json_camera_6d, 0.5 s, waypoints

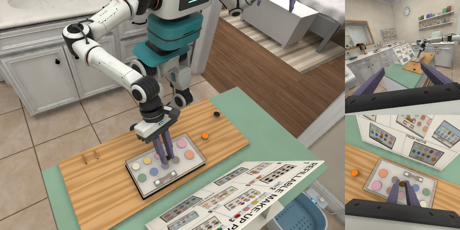R -17 143 718, 22 83 52, -69 51 -51, 21. L 453 -485 943, -30 82 -48, -95 -27 13, 128. Base. Camera 706, 10 -64 -76
{"right": {"position": [-0.017, 0.143, 0.718], "rotation": [0.688, 0.247, -0.682, -0.692, 0.507, -0.515], "gripper": 0.021}, "left": {"position": [0.453, -0.485, 0.943], "rotation": [0.025, -0.497, -0.868, -0.953, -0.274, 0.129], "gripper": 0.128}, "base": [0.000, 0.000, 0.000]}

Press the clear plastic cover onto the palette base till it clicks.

{"right": {"position": [-0.019, 0.149, 0.717], "rotation": [0.688, 0.246, -0.682, -0.692, 0.506, -0.515], "gripper": 0.000}, "left": {"position": [0.453, -0.485, 0.943], "rotation": [0.025, -0.497, -0.868, -0.953, -0.274, 0.129], "gripper": 0.128}, "base": [0.000, 0.000, 0.000]}
